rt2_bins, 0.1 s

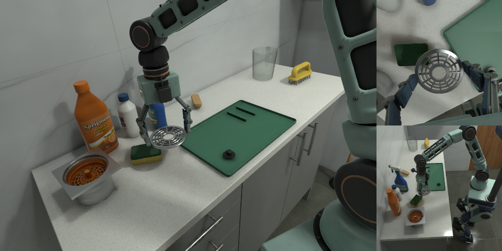R 453 228 98, 0 -1 -100, 0 -100 1, 110. Base. Camera -78 347 474, 79 -28 -55, -38 -92 -9

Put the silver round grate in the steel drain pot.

0 126 146 130 128 128 128 65 128 128 128
